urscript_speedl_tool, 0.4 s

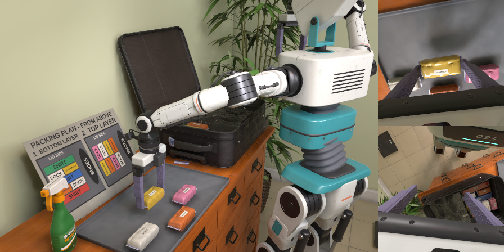R 444 235 1544, 0 100 0, -86 0 -51, 128. L -126 615 997, 0 100 0, 46 0 89, 111. Base. Camera 687, 0 35 94, 100 0 0

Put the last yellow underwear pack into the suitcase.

speedl(in_tool([0.000, 0.000, 0.000, 0.00, 0.00, 0.00]), a=5) # right
rq_move(0) # right
speedl(in_tool([0.007, 0.160, -0.113, 0.00, 0.01, 0.53]), a=5) # left
rq_move(53) # left
set_base([0.000, 0.000, 0.000])
